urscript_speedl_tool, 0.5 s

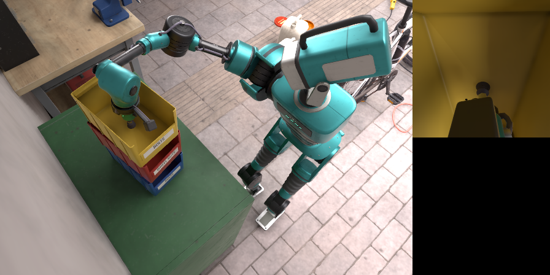R -216 712 440, -11 99 -1, 48 6 87, 40. Camera 963, 0 87 49, 100 0 0

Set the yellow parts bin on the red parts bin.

speedl(in_tool([0.004, 0.000, -0.039, 0.00, 0.00, 0.00]), a=5)
rq_move(0)
